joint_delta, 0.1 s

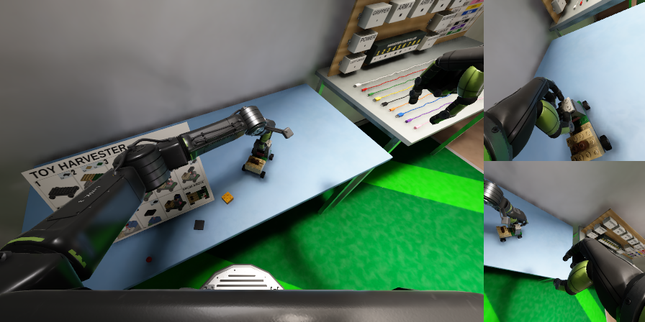R joints 67 81 -31 118 88 -90 25, 401 -360 1173, -1 0 -100, 99 17 -1, 27, tips 15 17 124, 15 76 125, 6 43 74, -10 41 66, -21 39 60. L joints 62 2 -76 63 38 -56 41, 584 -95 858, 0 -5 -100, -91 42 -2, 16, tips 18 -25 107, 17 -67 109, 6 -45 63, -10 -43 56, -22 -42 51. Torso joints 457. Base. Head 0 54. Camera 96 -3 1416, 59 0 -81, 0 -100 0

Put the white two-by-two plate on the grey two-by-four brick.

R500500500500500500500501t500500500i500500500m500500499r500500499l501500500 L494503504498503515497485t500491495i502511495m500500500r500501500l501501501 B500500500
